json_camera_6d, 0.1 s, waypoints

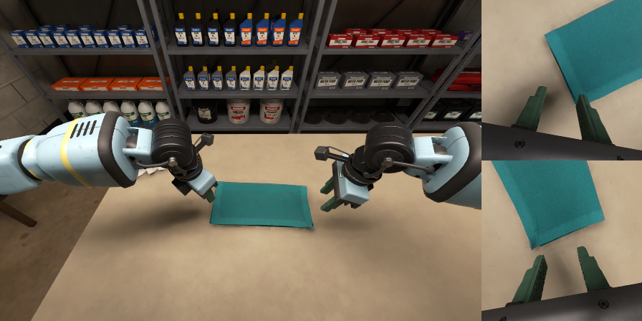R 227 101 498, -17 60 78, 24 -74 62, 42. L -100 88 513, 12 57 81, 76 47 -44, 42. Base. Head 0 46. Camera 1337, 0 -70 -72
{"right": {"position": [0.227, 0.101, 0.498], "rotation": [-0.954, -0.299, 0.019, 0.244, -0.742, 0.624], "gripper": 0.042}, "left": {"position": [-0.100, 0.088, 0.513], "rotation": [0.635, -0.674, 0.377, 0.763, 0.473, -0.440], "gripper": 0.042}, "base": [0.000, 0.000, 0.000], "head": [0.002, 0.799]}

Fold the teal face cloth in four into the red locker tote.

{"right": {"position": [0.223, 0.100, 0.499], "rotation": [-0.903, -0.412, 0.121, 0.394, -0.680, 0.618], "gripper": 0.042}, "left": {"position": [-0.098, 0.087, 0.514], "rotation": [0.571, -0.705, 0.421, 0.811, 0.408, -0.419], "gripper": 0.042}, "base": [0.000, 0.000, 0.000], "head": [0.001, 0.799]}
